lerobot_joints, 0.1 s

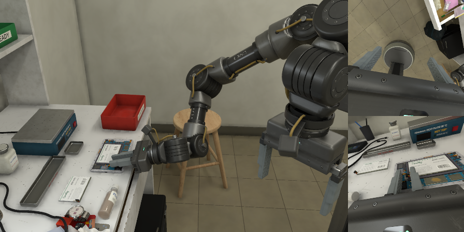R joints 30 52 -80 84 68 -60 -124, 560 -582 23, 69 -69 -24, -70 -71 2, 20. L joints 129 -8 -129 87 -46 41 -172, 527 -6 275, 0 0 -100, 0 -100 0, 110. Torso joints 702. Camera 960 191 656, -56 -67 -49, -76 65 -1
{"right_j1.pos": 30.4, "right_j2.pos": 52.3, "right_j3.pos": -79.8, "right_j4.pos": 84.4, "right_j5.pos": 67.7, "right_j6.pos": -60.4, "right_j7.pos": -123.7, "right_grip.pos": 18, "left_j1.pos": 128.8, "left_j2.pos": -8.1, "left_j3.pos": -129.4, "left_j4.pos": 86.8, "left_j5.pos": -45.9, "left_j6.pos": 40.6, "left_j7.pos": -172.5, "left_grip.pos": 100, "t1.pos": 702.1}

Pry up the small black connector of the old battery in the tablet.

{"right_j1.pos": 31.8, "right_j2.pos": 51.9, "right_j3.pos": -82.4, "right_j4.pos": 83.6, "right_j5.pos": 70.1, "right_j6.pos": -62.2, "right_j7.pos": -132.2, "right_grip.pos": 18, "left_j1.pos": 128.8, "left_j2.pos": -8.2, "left_j3.pos": -129.4, "left_j4.pos": 86.8, "left_j5.pos": -45.9, "left_j6.pos": 40.6, "left_j7.pos": -172.4, "left_grip.pos": 100, "t1.pos": 702.0}
